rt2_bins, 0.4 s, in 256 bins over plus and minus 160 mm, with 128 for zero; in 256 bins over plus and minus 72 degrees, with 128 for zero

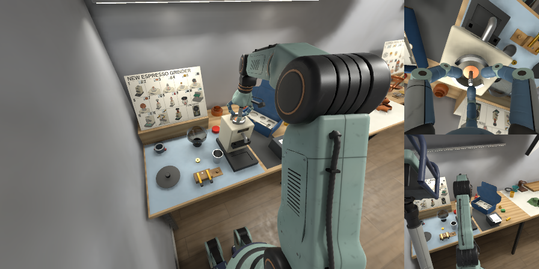R 513 -144 1028, 1 0 -100, -1 100 0, 38, tips 0 -27 133, 24 13 133, -24 13 133. Base. Camera 52 187 1463, 66 -20 -72, -29 -96 0

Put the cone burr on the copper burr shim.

0 128 128 131 128 128 128 186 128 128 128 128 128 128 128 128 128 128 128 128
